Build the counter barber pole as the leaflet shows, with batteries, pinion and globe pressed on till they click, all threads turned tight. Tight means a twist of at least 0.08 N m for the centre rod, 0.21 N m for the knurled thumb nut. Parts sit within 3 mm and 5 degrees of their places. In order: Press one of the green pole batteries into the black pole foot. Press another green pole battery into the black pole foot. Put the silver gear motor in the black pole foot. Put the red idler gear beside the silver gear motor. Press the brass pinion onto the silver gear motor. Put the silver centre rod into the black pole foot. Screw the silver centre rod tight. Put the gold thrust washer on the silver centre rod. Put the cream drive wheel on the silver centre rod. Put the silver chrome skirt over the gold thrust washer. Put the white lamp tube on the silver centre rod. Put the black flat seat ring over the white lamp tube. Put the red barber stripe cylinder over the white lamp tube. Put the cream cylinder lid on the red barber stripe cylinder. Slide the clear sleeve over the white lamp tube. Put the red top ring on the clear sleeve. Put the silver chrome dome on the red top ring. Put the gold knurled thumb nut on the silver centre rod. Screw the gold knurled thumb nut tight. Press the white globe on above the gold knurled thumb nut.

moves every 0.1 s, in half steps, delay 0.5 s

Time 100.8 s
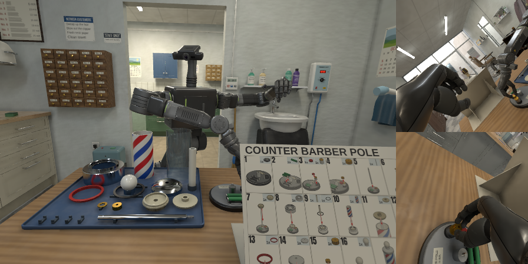C512 R545576418503600501592498460009t515533624i524558626m507557625r490543556l478542551e446509439 L596504484475571434536570562016t515469624i521438625m504438626r488438622l472435609e616512602

hold
R497498504t503513495i498490496
R495498503
R494498501
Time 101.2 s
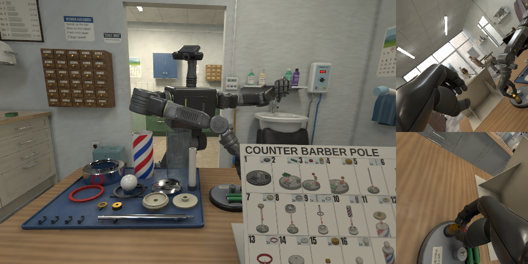C512 R545577417503600501592498461009t515533624i524558626m507557625r490543556l478542551e446510439 L596504484475571434536570562016t515469624i521438625m504438626r488438622l472435609e616512602

R495498498
R499498498
hold
R500498500
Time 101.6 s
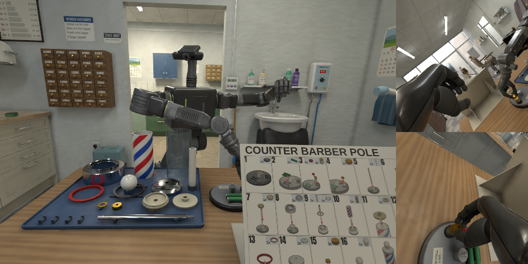C512 R545577418503600501592498460009t515533624i524557625m507556625r490543556l478542551e446510439 L596504484475571434536570562016t515469624i521438625m504438626r488438622l472435609e616512602

R499498503
R497498504
hold
R494498501
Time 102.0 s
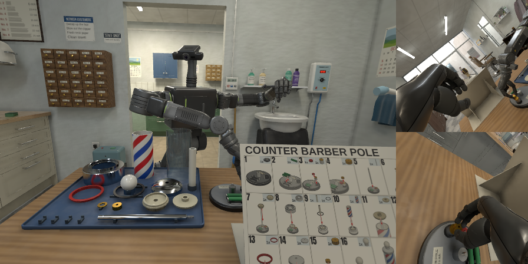C512 R545577417503600501592498461009t515533624i524557625m507557625r490543556l478542551e446510439 L596505484475571434536570562016t515469624i521438625m504438626r488438622l472435609e616512602

R495498498
R497498499
hold
R498500501
hold
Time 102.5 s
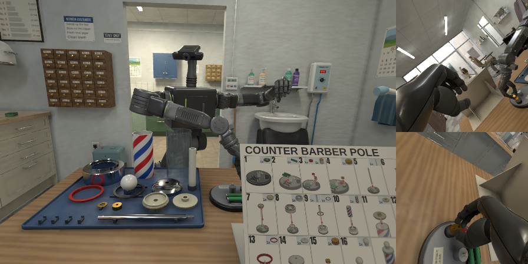C512 R545577418503600501592498460009t515533624i524557625m507557625r490543556l478542551e446510439 L596504484475571434536570562016t515469624i521438625m504438626r488438622l472435609e616512602

R498498501
hold
hold
R498500501498500501500
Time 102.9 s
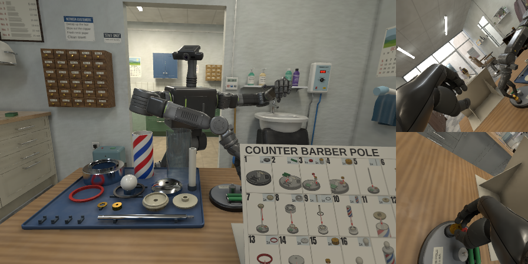C512 R545577418503600501592498461009t515534623i524558625m507557625r490543556l478542551e446510439 L596505484475571434536570562016t515469624i521438625m504438626r488438622l472435609e616512602

R498504501
R496508502t504512496m499495498
R496506502
hold
